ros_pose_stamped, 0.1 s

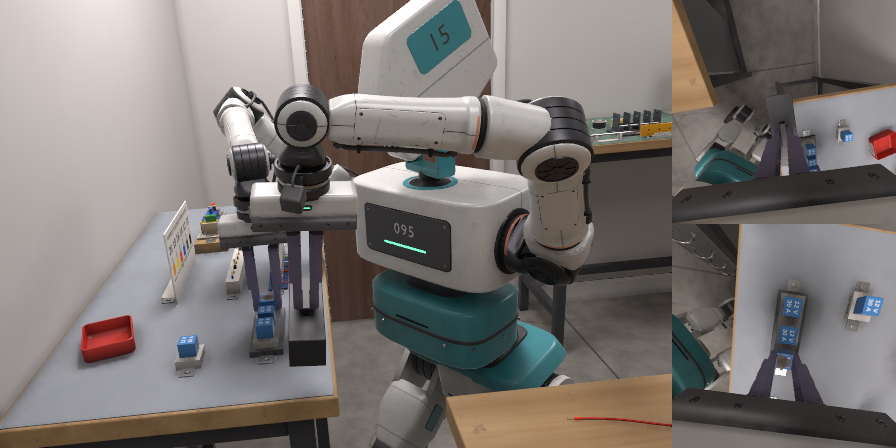R 371 -137 941, 0 0 -100, 77 -64 0, 27. L 460 94 1057, -6 -19 -98, 77 -63 8, 11. Base. Camera 902 672 1415, -62 -71 -33, -73 68 -8
right_pose: {position: {x: 0.3708, y: -0.1371, z: 0.9406}, orientation: {x: 0.905, y: 0.426, z: -0.001, w: 0.000}}
right_gripper: {position: 0.0266}
left_pose: {position: {x: 0.4598, y: 0.0943, z: 1.0574}, orientation: {x: 0.901, y: 0.423, z: -0.066, w: 0.074}}
left_gripper: {position: 0.0107}
base: {forward: 0.0000, left: 0.0000, turn_left: 0.000}

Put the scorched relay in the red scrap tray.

right_pose: {position: {x: 0.3712, y: -0.1380, z: 0.9596}, orientation: {x: 0.905, y: 0.426, z: 0.000, w: 0.002}}
right_gripper: {position: 0.0000}
left_pose: {position: {x: 0.4595, y: 0.0942, z: 1.0579}, orientation: {x: 0.901, y: 0.423, z: -0.066, w: 0.074}}
left_gripper: {position: 0.0000}
base: {forward: 0.0000, left: -0.0001, turn_left: 0.000}
